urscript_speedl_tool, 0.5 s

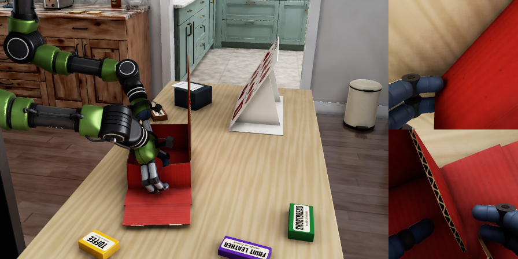R -73 582 941, 43 90 -8, -23 3 -97, 42, tips 0 -28 129, 12 27 130, -12 34 130. L -173 581 1179, -1 98 -21, 61 -16 -77, 14, tips 0 13 125, 12 -18 130, -12 -17 130. Base. Camera 600, 0 41 91, 100 0 0

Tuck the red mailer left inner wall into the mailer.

speedl(in_tool([0.030, -0.043, -0.173, 0.07, 0.01, -0.04]), a=5) # right
rq_move(175) # right
set_thumb([0.000, 0.000, 0.000]) # right
set_index([0.000, 0.000, 0.000]) # right
set_middle([0.000, -0.011, 0.000]) # right
speedl(in_tool([0.000, -0.001, 0.000, 0.00, 0.00, 0.00]), a=5) # left
rq_move(255) # left
set_thumb([0.000, 0.002, 0.004]) # left
set_index([0.000, 0.000, 0.000]) # left
set_middle([0.000, 0.000, 0.000]) # left
set_base([0.000, 0.000, 0.000])
